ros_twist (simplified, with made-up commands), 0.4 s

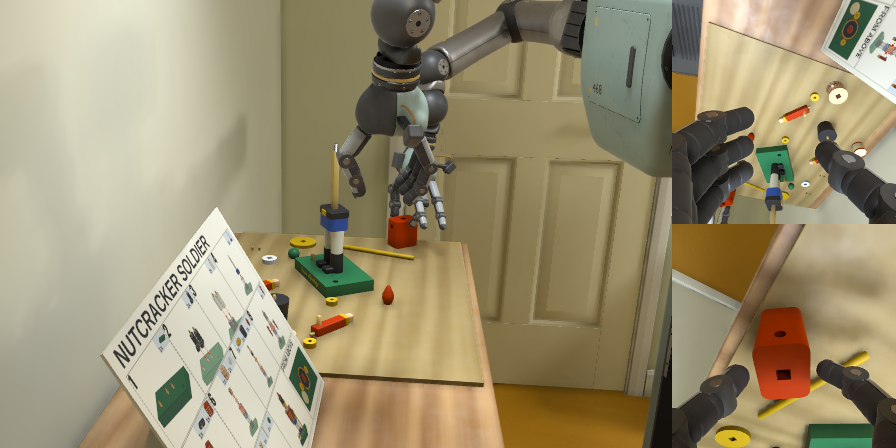R 383 -385 73, 19 9 -98, -41 91 0, 50, tips 0 -35 145, 23 102 129, 0 32 146, -23 100 132. L 516 178 302, 3 -24 -97, 100 9 1, 45, tips 0 33 145, 23 -30 146, 0 -30 146, -23 -30 146. Base. Camera 668 1179 590, -8 -94 -32, -100 8 2

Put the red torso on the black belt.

right_twist: {linear: {x: -0.001, y: 0.001, z: -0.010}, angular: {x: 0.00, y: 0.00, z: 0.00}}
right_gripper: {position: 0.036}
right_thumb: {thumb_x: 0.000, thumb_y: 0.008, thumb_z: 0.002}
right_index: {index_x: 0.000, index_y: 0.010, index_z: -0.008}
right_middle: {middle_x: 0.000, middle_y: -0.001, middle_z: 0.001}
right_ring: {ring_x: 0.000, ring_y: 0.007, ring_z: -0.004}
left_twist: {linear: {x: 0.000, y: 0.000, z: 0.000}, angular: {x: 0.00, y: 0.00, z: 0.00}}
left_gripper: {position: 0.045}
left_thumb: {thumb_x: 0.000, thumb_y: 0.000, thumb_z: 0.000}
left_index: {index_x: 0.000, index_y: 0.000, index_z: 0.000}
left_middle: {middle_x: 0.000, middle_y: 0.000, middle_z: 0.000}
left_ring: {ring_x: 0.000, ring_y: 0.000, ring_z: 0.000}
cmd_vel: {linear: {x: 0.000, y: 0.000}, angular: {z: 0.000}}
